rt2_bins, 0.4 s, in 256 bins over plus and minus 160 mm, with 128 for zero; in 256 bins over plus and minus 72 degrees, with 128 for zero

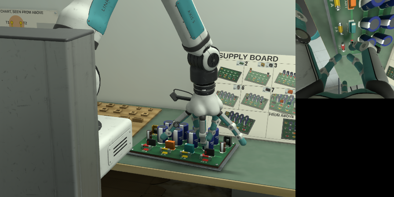R 479 -204 84, 12 -1 -99, 43 -90 6, 153, tips 0 -122 125, 29 -10 146, 8 11 147, -69 95 129, -16 -5 147. Base. Camera -782 -509 607, 89 34 -30, 35 -94 -1

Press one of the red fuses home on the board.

0 128 128 131 128 128 128 8 128 128 128 128 128 128 128 128 128 128 128 128 128 128 128 128 128 128
